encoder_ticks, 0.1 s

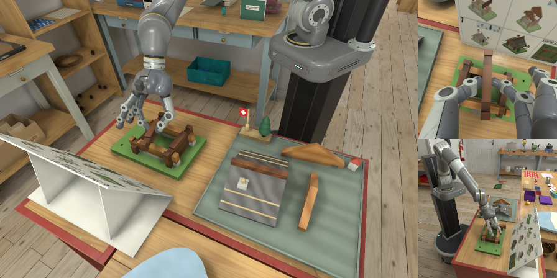R joints 22 36 23 101 2 31 24, 711 35 140, 34 27 -90, 69 -72 4, 15, tips 0 -21 175, 30 95 176, 0 17 178, -30 98 175. Torso joints 751. Camera 817 610 633, -32 -62 -71, -86 51 -5
2295,2455,2307,3192,2075,2403,2324,15,0,-21,175,30,95,176,0,17,178,-30,98,175,751

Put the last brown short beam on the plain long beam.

2304,2459,2270,3191,2095,2372,2364,0,0,-10,172,30,95,176,0,1,171,-30,97,176,751
